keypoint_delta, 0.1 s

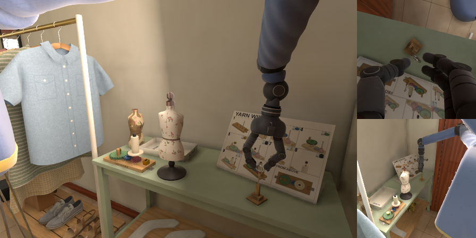R 292 327 656, -11 99 -1, -93 -9 37, 24, tips 0 -24 177, 15 22 178, -15 22 178. Base. Camera 469, 0 24 97, 100 1 0

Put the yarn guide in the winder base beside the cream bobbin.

R499506499495499503504500500t500500499i500500500m500500500 B500500500
